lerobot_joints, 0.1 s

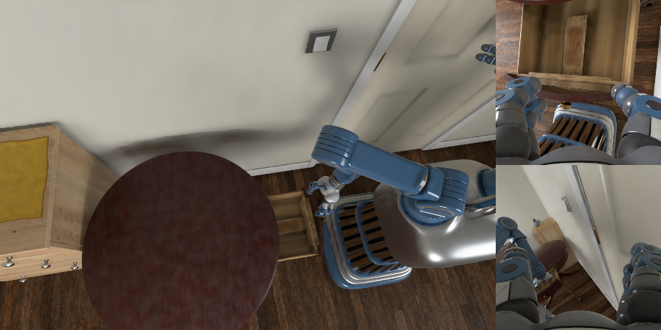R joints 3 7 -19 134 79 73 -32, 392 -113 1185, 39 92 -7, 82 -38 -43, 115, tips 0 -72 116, 15 70 117, -15 70 117. L joints 62 51 13 142 57 -67 81, 132 418 778, -29 49 -82, 96 14 -26, 80, tips 0 51 116, 15 -52 118, -15 -52 118. Torso joints 201. Camera -98 736 1890, 36 -6 -93, -16 -99 0
{"right_j1.pos": 3.0, "right_j2.pos": 7.3, "right_j3.pos": -19.0, "right_j4.pos": 134.0, "right_j5.pos": 79.3, "right_j6.pos": 72.8, "right_j7.pos": -31.7, "right_grip.pos": 100, "right_thumb_x.pos": 0.0, "right_thumb_y.pos": -71.6, "right_thumb_z.pos": 115.8, "right_index_x.pos": 15.3, "right_index_y.pos": 70.4, "right_index_z.pos": 117.4, "right_middle_x.pos": -15.3, "right_middle_y.pos": 70.4, "right_middle_z.pos": 117.4, "left_j1.pos": 61.8, "left_j2.pos": 50.5, "left_j3.pos": 12.8, "left_j4.pos": 141.8, "left_j5.pos": 56.5, "left_j6.pos": -67.1, "left_j7.pos": 80.8, "left_grip.pos": 70, "left_thumb_x.pos": 0.0, "left_thumb_y.pos": 51.0, "left_thumb_z.pos": 116.4, "left_index_x.pos": 15.1, "left_index_y.pos": -52.0, "left_index_z.pos": 117.8, "left_middle_x.pos": -15.3, "left_middle_y.pos": -51.8, "left_middle_z.pos": 117.7, "t1.pos": 200.5}

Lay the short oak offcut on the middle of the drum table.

{"right_j1.pos": 2.9, "right_j2.pos": 7.2, "right_j3.pos": -19.0, "right_j4.pos": 134.1, "right_j5.pos": 79.3, "right_j6.pos": 72.7, "right_j7.pos": -31.6, "right_grip.pos": 100, "right_thumb_x.pos": 0.0, "right_thumb_y.pos": -71.6, "right_thumb_z.pos": 115.8, "right_index_x.pos": 15.3, "right_index_y.pos": 70.4, "right_index_z.pos": 117.4, "right_middle_x.pos": -15.3, "right_middle_y.pos": 70.4, "right_middle_z.pos": 117.4, "left_j1.pos": 72.5, "left_j2.pos": 46.0, "left_j3.pos": 9.8, "left_j4.pos": 140.1, "left_j5.pos": 40.9, "left_j6.pos": -57.3, "left_j7.pos": 78.7, "left_grip.pos": 73, "left_thumb_x.pos": 0.0, "left_thumb_y.pos": 53.4, "left_thumb_z.pos": 116.4, "left_index_x.pos": 15.1, "left_index_y.pos": -53.2, "left_index_z.pos": 117.8, "left_middle_x.pos": -15.3, "left_middle_y.pos": -53.0, "left_middle_z.pos": 117.7, "t1.pos": 200.2}
